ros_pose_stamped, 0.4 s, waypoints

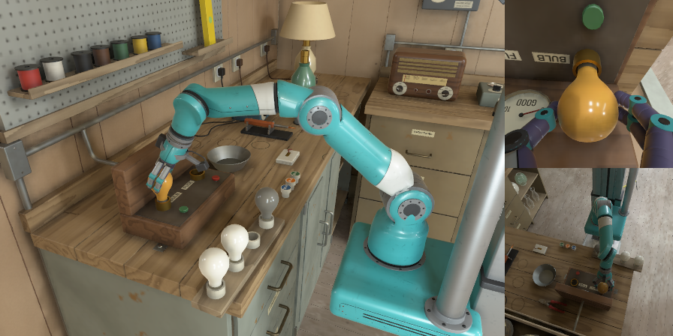R 618 165 1023, 45 7 -89, -15 99 0, 52, tips 0 -35 122, 10 31 123, -10 31 123. Camera 89 834 1500, 35 -81 -47, -92 -39 0
pose: {position: {x: 0.6182, y: 0.1654, z: 1.0232}, orientation: {x: -0.072, y: 0.969, z: 0.019, w: 0.235}}
gripper: {position: 0.0515}
thumb: {thumb_x: 0.0000, thumb_y: -0.0345, thumb_z: 0.1224}
index: {index_x: 0.0097, index_y: 0.0314, index_z: 0.1231}
middle: {middle_x: -0.0097, middle_y: 0.0314, middle_z: 0.1229}

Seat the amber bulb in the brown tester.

pose: {position: {x: 0.6112, y: 0.1646, z: 1.0360}, orientation: {x: -0.072, y: 0.969, z: 0.019, w: 0.235}}
gripper: {position: 0.0672}
thumb: {thumb_x: 0.0000, thumb_y: -0.0437, thumb_z: 0.1224}
index: {index_x: 0.0097, index_y: 0.0408, index_z: 0.1230}
middle: {middle_x: -0.0097, middle_y: 0.0409, middle_z: 0.1229}
